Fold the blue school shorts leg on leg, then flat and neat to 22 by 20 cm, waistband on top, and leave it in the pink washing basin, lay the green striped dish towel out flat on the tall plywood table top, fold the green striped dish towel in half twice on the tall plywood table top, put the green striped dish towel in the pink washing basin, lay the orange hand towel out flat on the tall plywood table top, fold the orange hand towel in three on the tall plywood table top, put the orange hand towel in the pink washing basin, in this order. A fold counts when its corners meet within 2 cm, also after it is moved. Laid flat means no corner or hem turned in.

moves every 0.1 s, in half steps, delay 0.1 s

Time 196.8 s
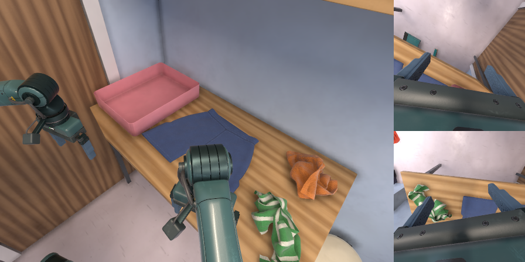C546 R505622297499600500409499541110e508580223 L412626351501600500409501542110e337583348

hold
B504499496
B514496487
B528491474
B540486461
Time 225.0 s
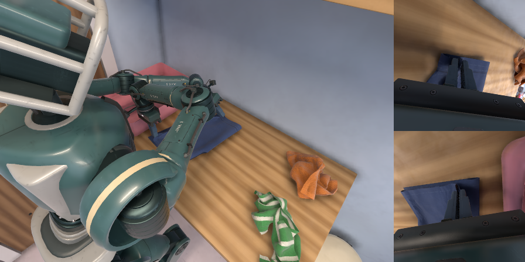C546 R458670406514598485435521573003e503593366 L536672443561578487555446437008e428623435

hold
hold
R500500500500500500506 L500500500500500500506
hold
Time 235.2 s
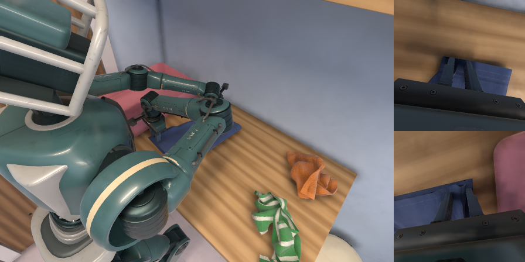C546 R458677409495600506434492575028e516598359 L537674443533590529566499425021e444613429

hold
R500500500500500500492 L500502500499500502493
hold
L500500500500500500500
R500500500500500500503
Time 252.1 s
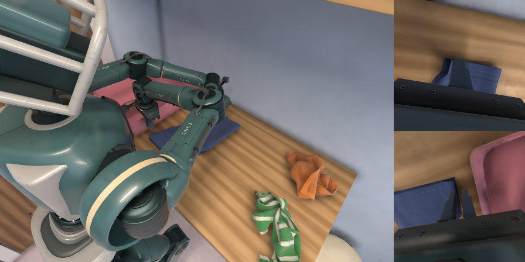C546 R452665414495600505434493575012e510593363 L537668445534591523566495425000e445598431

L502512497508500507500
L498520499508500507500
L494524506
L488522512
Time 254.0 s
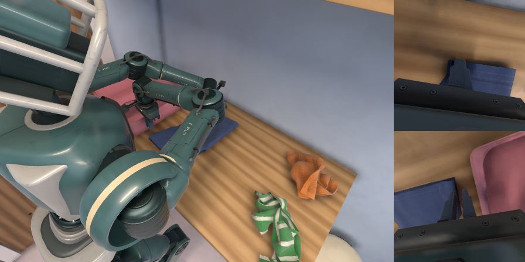C546 R452665414495600505434493575012e510593363 L533675449531591527566500425000e445601431

hold
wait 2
R506492494500504500503 L500494500
R512484488501508503507 L500484500500500500510
R520474482501514503500 L498472499500500500508
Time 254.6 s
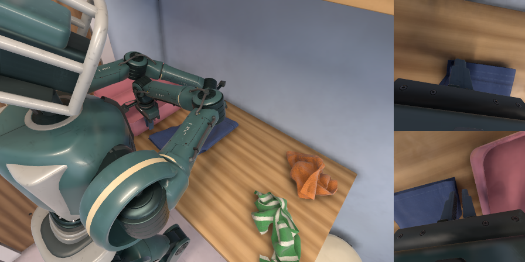C546 R453664413495600506436492576018e512592362 L533674449531591527566500425000e444600432

R525470478502518504500 L496464495498498499510
R531472472502522504500 L494464494496490500500
R535480469501524505505 L491468492492482502504
R542484469500528507500 L484470492487474502500
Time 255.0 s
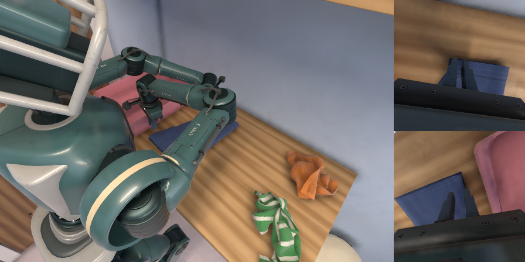C546 R458658408493599508447490584023e521588356 L532667448529592526569498428014e443596433

R548486470499530509500 L476472493486468501504
R552488475501532510500 L470474491486464501500
R555488479502532508505 L466474491484464500503
R555490482500532507500e544488454 L461478491484464500500
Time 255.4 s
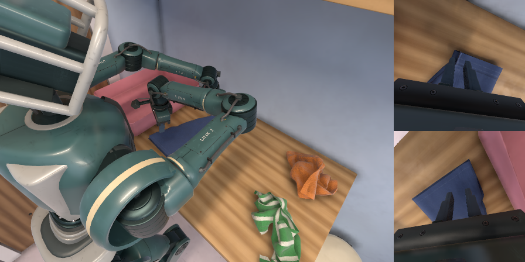C546 R469655402489599511468486594028e532587346 L526661446523595523584492447021e439592436

R556492485499532509503 L458482491483464501504
R558494488499532509500 L458484491483464501500
R557494490500532507500 L458488491485464502504
R555496491500532507500 L458492489485464502500
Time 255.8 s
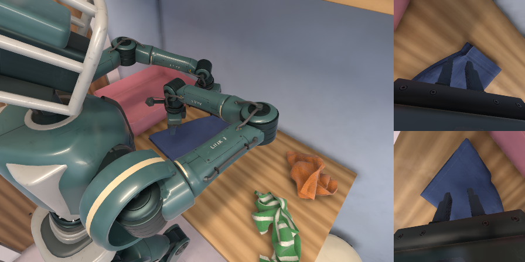C546 R481654399486598514492485599032e541586336 L518657444518597516595487472029e433590440

R555498491502530508505 L461494488486464501504
R555500491501532510500 L463496487487464502500
R555500491499534513503 L466498487491462504503
R555502493498534515500 L467500485494462506500
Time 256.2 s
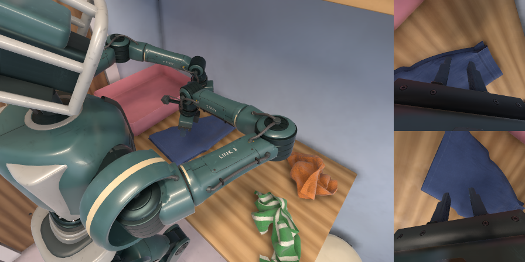C546 R493653397483597519517484597040e547588326 L509656442513599511599487499036e428589443

R555506493498534515500 L466502482496462507504
R554508495498534515500 L466502482496462507500
R555510498498534515505 L466504482496460507504e492486502
R557512499498536515500 L466506482498460508500e495488501
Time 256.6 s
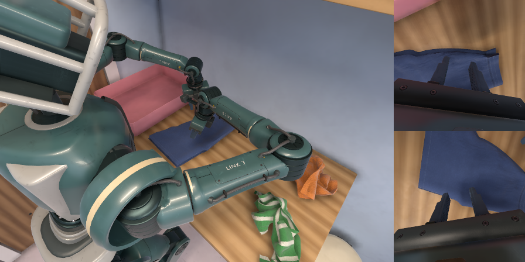C546 R504654395477595522542489590044e551591316 L502656438506599510596492528044e426587443

R556512501501534514500 L467506480498462508503
R552512503499532513500 L469508481497464505500
R545514503499528513504 L473510484497468505500
R539512505498524511500 L476508486497472505500
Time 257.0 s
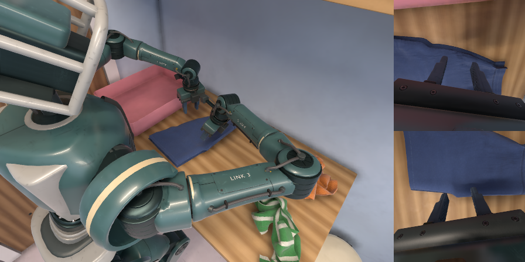C546 R516657395473592527564496577049e553594309 L496658434499600509585497553047e424587444

R534510502499520509500 L479508488497478505503
R524508503500516507500 L486506489498484503500
R517506503500512504500 L491506492499488502500
R509504501
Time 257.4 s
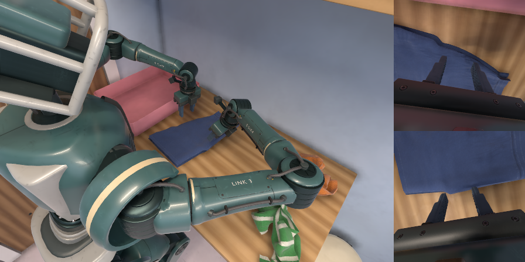C546 R522659396472591531574500568049e553596307 L492659432494600506576500565050e423587445

R504502500500502500500 L498502499500498500500
hold
hold
hold
R497504501 L500504500
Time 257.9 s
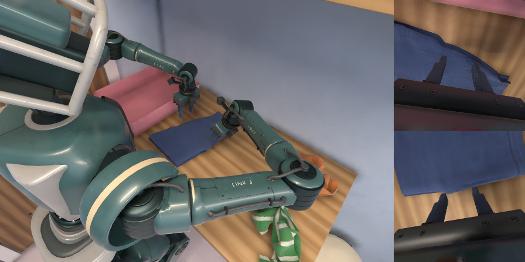C546 R523660396472591531575500566049e553596306 L491660432494600506575500566050e423587445

R496510502 L500508500
R496512502498500499500 L503510499498500499500
R498512503 L503510499
R498510503 L501512498498500499500
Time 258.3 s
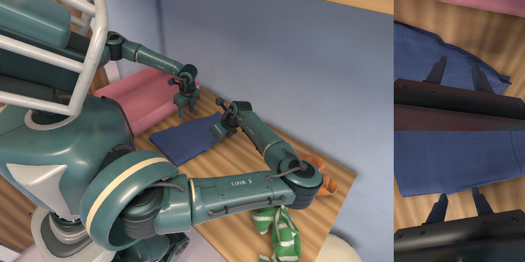C546 R522662397472591531575501566049e553597308 L492662431495600505575500566050e423588445

R497510505 L500512500
R497510505 L500510500498498499500
R496512502499498497500 L503510499
R496512502 L503512499499500497500
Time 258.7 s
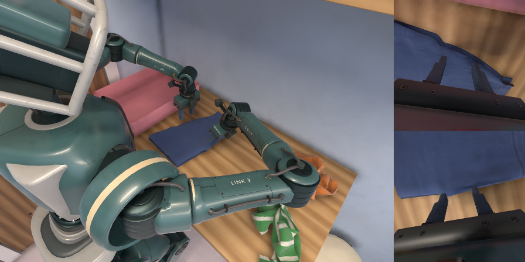C546 R522664397473591530575500567049e553598309 L492664431495600504574501567050e423590445

R496510502 L501512498
R498510503 L500510500498500499500
R498512503 L501510498
R498512503498500499500 L501510498498500499500
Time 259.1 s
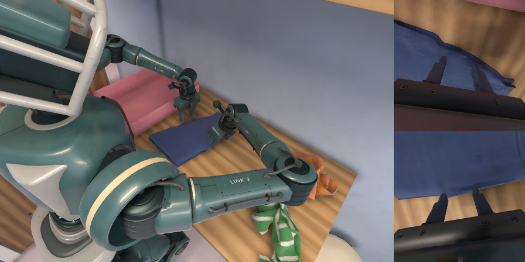C546 R521666398473591530574500567049e552599310 L492666431496600504574500567050e423591445

R496510502 L501512498
R496510502 L503510499498500499500
R498512503e499498506 L503510499498500499500
R498512503 L501510498
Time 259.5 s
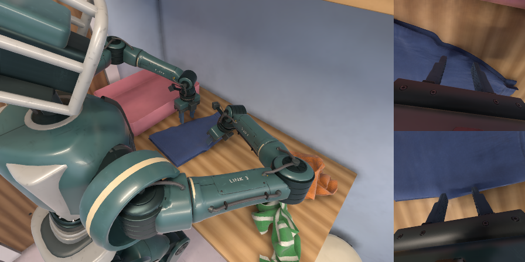C546 R520669399473592529574500567049e552600312 L493669431497600502574501567050e423593445

R498510503498500499500 L500512500499500497500
R496512502 L501512498
R498510503 L501512498498500499500
R498510503 L501510498498500499500
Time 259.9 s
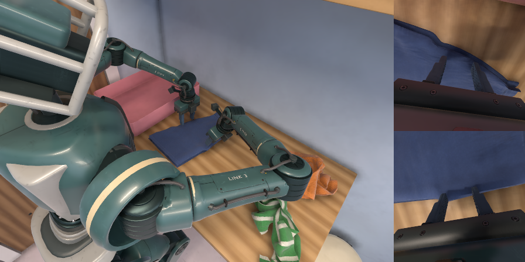C546 R520671399474592529574500567049e551600313 L493671431498600502574500567050e423594445

R498512503501500498500 L502510501
R496512502499500497500 L502510501498500499500
R496510502 L503512499498500499500
R498510503 L501510498
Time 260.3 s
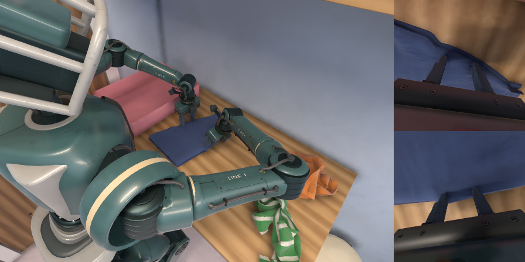C546 R519673400475593528574500567049e551601314 L493673431499600501574500567050e423595445

R498512503 L501510498
R498510503 L501510498498500499500
R498506503
hold
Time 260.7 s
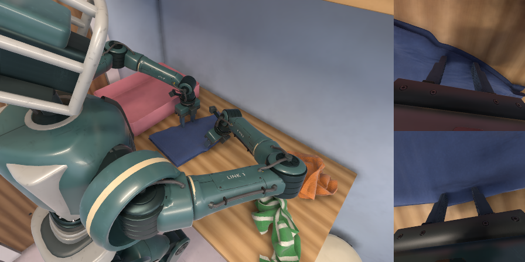C546 R519675401475593528574500567049e550602315 L493675430499600500574501567050e423597444

R500500500
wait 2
R500502500 L500504500
R499504502 L500508500
L500508500
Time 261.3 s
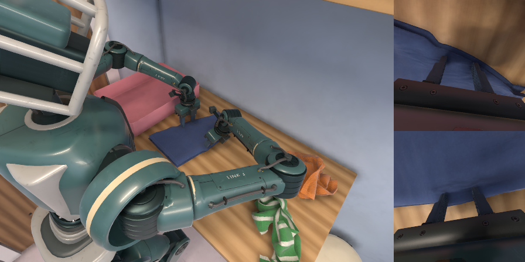C546 R519676401475593528574500567049e550603315 L493676430500600500574501567050e423597444

R499504502 L500508500
L500508500
R499504502 L500508500
R499504502
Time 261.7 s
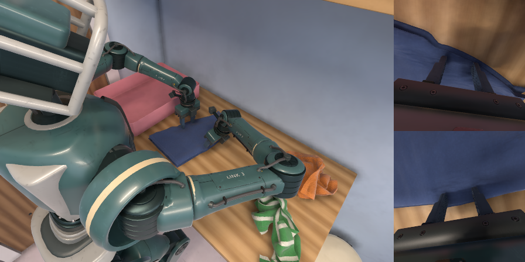C546 R519676401475593528574500567049e550603316 L493676430500600500574500567050e424597444

L500508500
R500504500
R499504502
R499506502
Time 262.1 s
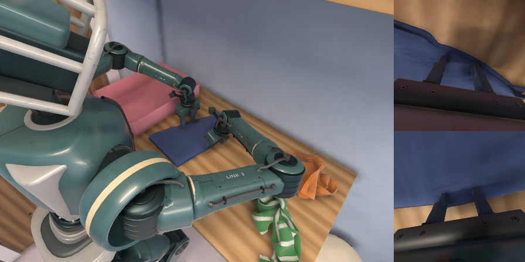C546 R518677401475593528574499567049e550603316 L493676430500600500574500567050e424597444

hold
R499504502
R499504502
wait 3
R499504502
R499506502
hold
hold
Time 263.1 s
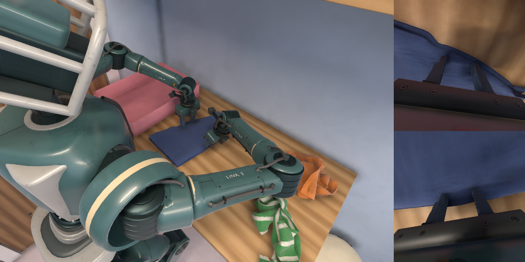C546 R518678401475593528574499567049e550604317 L493676430500600500574500567050e424597444

R499506502
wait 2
R500508500498500499494 L500508500500500500492
hold
R500506500500500500490
hold
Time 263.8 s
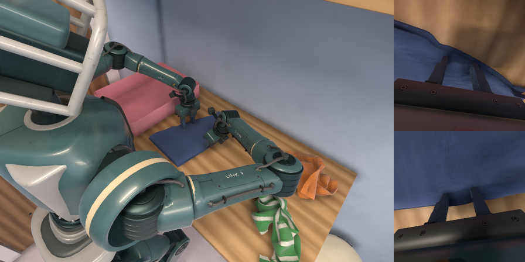C546 R518678402476593528574499567040e550604317 L494676430500600500574500567043e424597444

R500508500500500500509
hold
hold
L498510499500500500503
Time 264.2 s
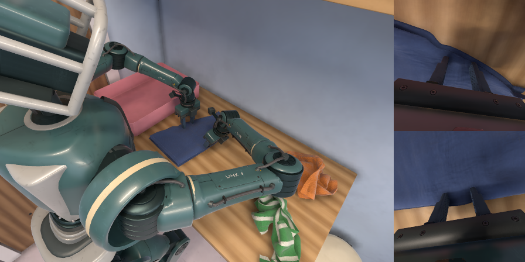C546 R518678402475593529574499567045e550604317 L494676430500600500574500567043e424597444

R498508499497500501493 L498510499500500500496
L497508501
hold
R500508500500500500500
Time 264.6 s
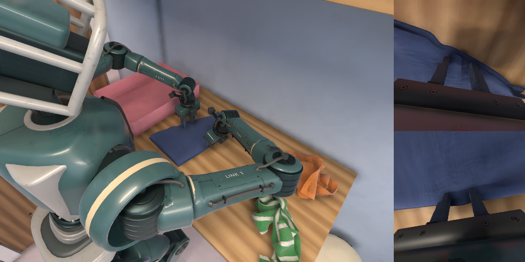C546 R518678402475593528574500567038e550604317 L494676430500600500574500567039e423597444

R500508500500500500496 L499510502499498502494
hold
L498508499
hold
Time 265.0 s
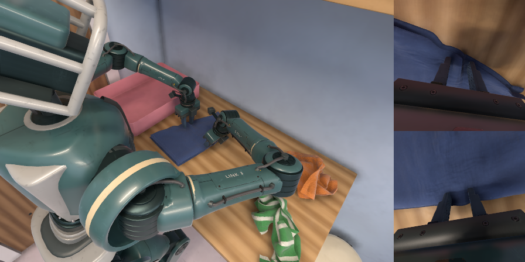C546 R518678402475593528574500567035e550604317 L494676430500600500574500567034e424598444

R501508498500500500493 L497510501500500500494
hold
hold
hold
R500508500498500499495 L500508500499500502495
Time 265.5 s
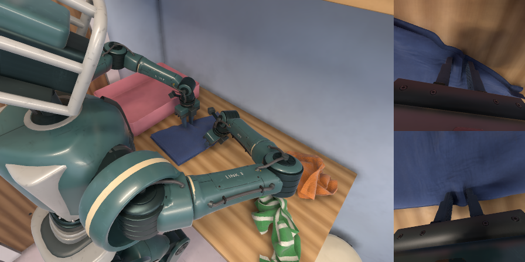C546 R518678402475593529574499567029e550604317 L494676430501600500574500567029e423598444

hold
R503508499498500499493 L498510499500500500493
hold
L497508501
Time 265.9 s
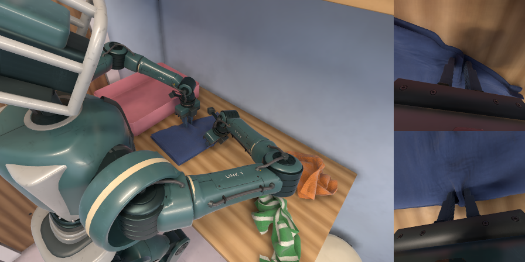C546 R518678402475593528574499567019e550604317 L494676430501600500574500567019e423597444

R500510500
R500510500499500502495 L499510502499500502494
R501508498
R501508498500500500494 L500510500499500502494
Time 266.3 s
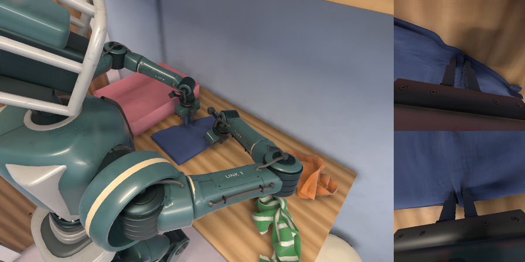C546 R518678402475593528574500567015e550604317 L494676430500600500574500567015e423598444

hold
R501510498498500499494 L497508501
R501510498497500501494
hold
